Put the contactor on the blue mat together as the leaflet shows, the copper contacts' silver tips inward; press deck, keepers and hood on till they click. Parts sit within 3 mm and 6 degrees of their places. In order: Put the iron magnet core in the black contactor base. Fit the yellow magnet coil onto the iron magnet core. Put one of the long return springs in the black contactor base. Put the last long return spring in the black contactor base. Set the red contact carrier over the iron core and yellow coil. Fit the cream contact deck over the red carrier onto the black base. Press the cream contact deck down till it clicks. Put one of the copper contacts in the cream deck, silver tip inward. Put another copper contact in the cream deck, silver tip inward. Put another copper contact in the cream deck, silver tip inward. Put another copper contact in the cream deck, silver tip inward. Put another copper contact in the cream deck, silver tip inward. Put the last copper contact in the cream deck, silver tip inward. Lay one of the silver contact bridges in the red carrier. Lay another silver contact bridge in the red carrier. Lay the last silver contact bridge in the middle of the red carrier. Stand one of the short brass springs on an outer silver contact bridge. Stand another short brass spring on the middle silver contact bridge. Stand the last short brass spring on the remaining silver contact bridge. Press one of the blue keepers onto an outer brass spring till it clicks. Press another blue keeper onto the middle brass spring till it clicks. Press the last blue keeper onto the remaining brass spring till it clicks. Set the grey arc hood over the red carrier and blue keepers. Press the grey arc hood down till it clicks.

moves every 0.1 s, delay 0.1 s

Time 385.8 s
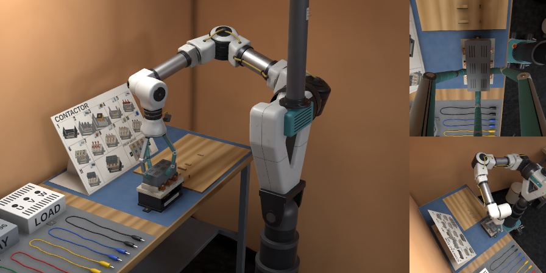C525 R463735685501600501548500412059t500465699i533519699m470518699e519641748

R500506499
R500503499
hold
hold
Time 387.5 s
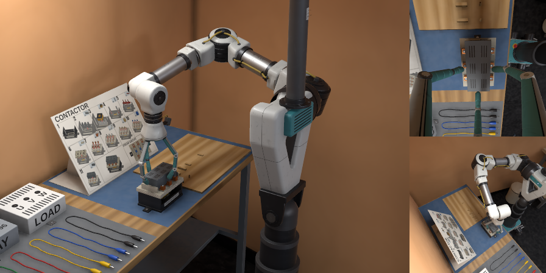C525 R463737685501600501548500412079t500454699i540523699m461523699e519641748

R502478502
R505482504t500503500i498499500m502498500
R507487508500499501500t500508500i493496500m507495500
R508491511t500512500i490494500m510494500
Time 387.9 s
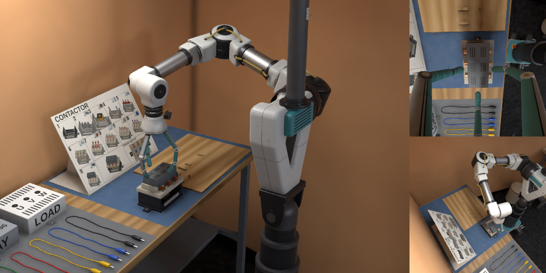C525 R464731686501600501548500413076t500456699i539523699m462522699e522638750

R509495512t500511500i490494500m510494500
R508500510t500511500i490494500m510494500
R506505506499499500500t500510500i490494500m509494500
R503508503t500504499i494496498m506497499
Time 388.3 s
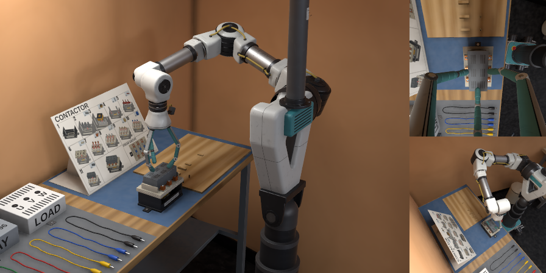C525 R466730690500600501549501413050t500470699i528516699m473516699e525638753

R502510501t500516495i479488493m521488493
R500509499t500501501i498499501m502499501
R500510498t500510498i488493497m512493497
R500510498t500493503i509505504m491505504
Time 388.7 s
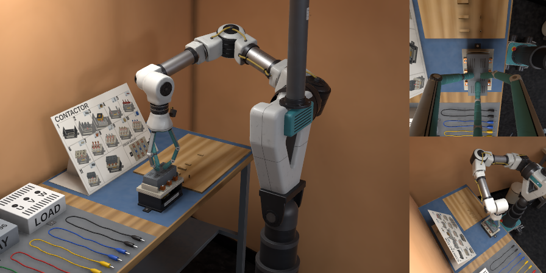C525 R467733691500600500550500413016t500483696i512506696m489506696e526640754

R500511498i507504502m493504502
R501512498t500492503
R501513499t500491504i511507504m490506504
R500512499t500490504i511508504m490506504
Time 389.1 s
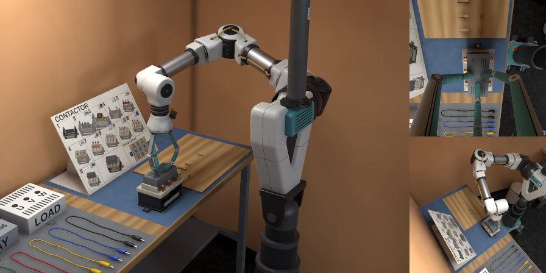C525 R467734691499600500550501413019t500482697i513507697m487507697e525640754

R500507498t500489504i513508504m488507504
R500502498t500486504i515510504m486508504
R500496499t500483504i517511504m484510504
R500492499t500484503i514510504m485509503
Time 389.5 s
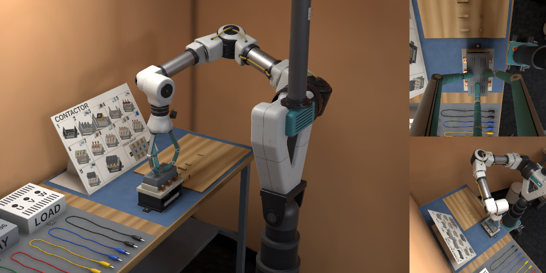C525 R467733691499600500550501413034t500477699i521512699m480511699e525640754

R501493499t500489501i509506502
Rt500501499i501500500m499501500
Rt500508498i493495498m507496498
Rt500509498i491494498m509495498
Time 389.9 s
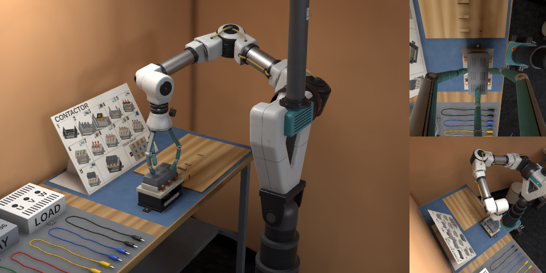C525 R467732691500600500550500413060t500464701i532519702m468518701e526640754

hold
Rt500502500
hold
R500499499
hold
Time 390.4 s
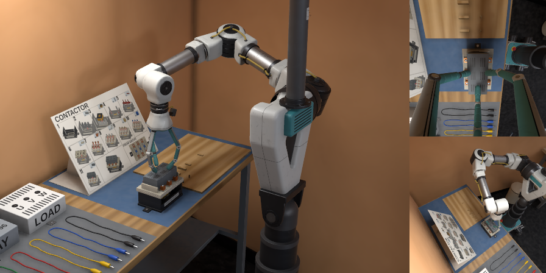C525 R467732691500600500550500413041t500473700i523514700m477514699e526640754

hold
R501488499t500494500i504502500m495503500e503491499
R502475499t500489500i509505500m491505500e507484500
R510461498t500485500i513508500m487508500e513478502
R519454497t500484500i515508500m486508500
R528456497
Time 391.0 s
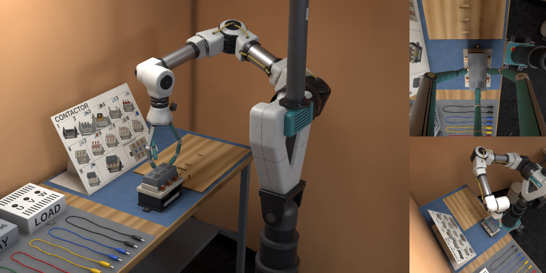C525 R468723691500600500550500413067t500459700i534520700m466520699e530633754

R532461496
R527467496
R518472497
R509481498
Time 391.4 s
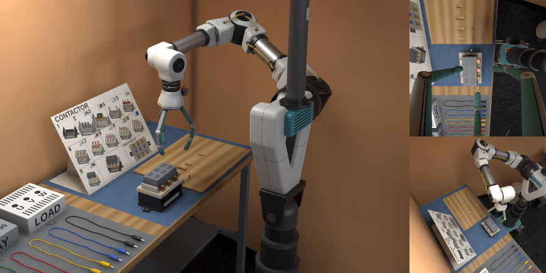C525 R477711690499600500550500413084t500451700i542524700m459524699e535628757

R503490498
hold
hold
hold
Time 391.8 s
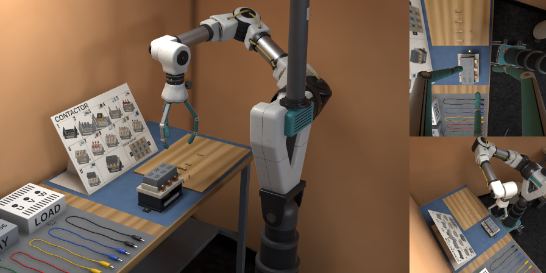C525 R479707690500600500550500413084t500451700i542524700m459524699e537626757

hold
hold
hold
hold
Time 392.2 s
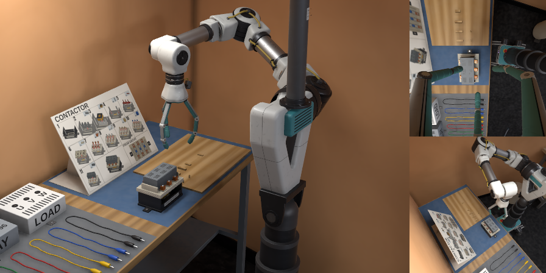C525 R479707690500600500550500413084t500451700i542524700m459524699e537626757

hold
hold
hold
hold
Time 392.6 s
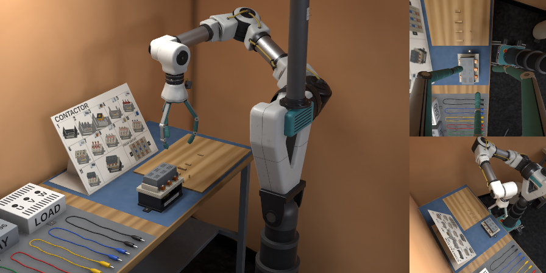C525 R479707690500600500550500413084t500451700i542524700m459524699e537626757

done
